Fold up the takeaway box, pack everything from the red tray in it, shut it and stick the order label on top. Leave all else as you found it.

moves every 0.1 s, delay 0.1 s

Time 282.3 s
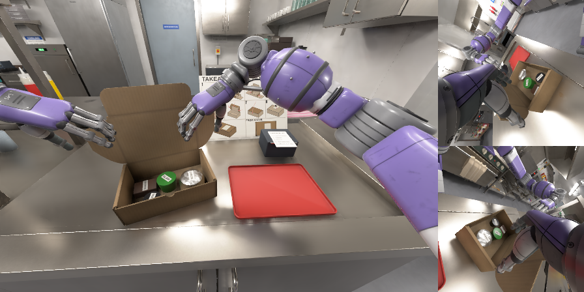C534 R490549343469593518425487436090t515494625i521600626m504599626r487600622e571532307 L422547322514591540401514503091t515506624i522400626m504400626r488400622e383540244 E486534

R509496508
R500500501
hold
hold
hold
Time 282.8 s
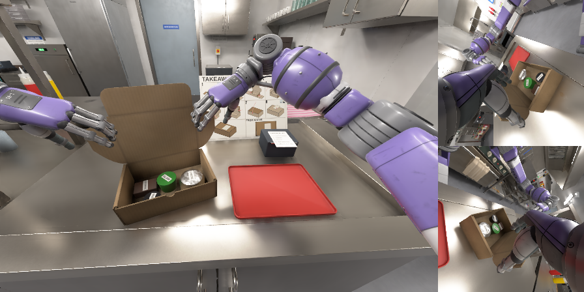C534 R496547349462590520428485432090t515494625i521600626m504599626r487600622e572533307 L423547322514590541401514503091t515506624i522400626m504400626r488400622e384540244 E486534

R496500510502495499500 L496501510501505501500
R493501520504490499500 L491501519502510503500
R491503526505487499500 L488502525502513504500
R491503524504488499500 L490502523503512503500
R487501511503492499500 L502501516502508502500
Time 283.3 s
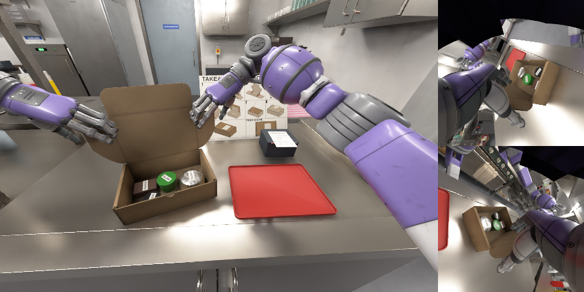C534 R493548356460590519438489422090t515494625i521600626m504599626r487600622e562530309 L419547329517590541402510517091t515506624i522400626m504400626r488400622e388539251 E486534

R483499499 L513500510
R481500493 L520500508
R482500492500501500500t500502500i500499500m500498500r500497500 L519500507t500498500i499501500m500502500r500502500
R488500492499504501500i499500500m500500499 L513500502499496499500t500497501i499500500m501500500r500503500
R496500493497508502500t500508502i500497501m500498500r500495500 L507500497499492497500t500491502i500504501m500502500r500505500
